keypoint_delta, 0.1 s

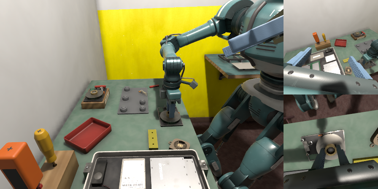R 109 421 592, 1 100 0, 9 -1 -100, 33. L 162 80 306, -87 46 18, 35 33 87, 110. Base. Camera 461, -2 49 87, 100 3 0

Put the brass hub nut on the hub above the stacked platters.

R500505500502499468496499532
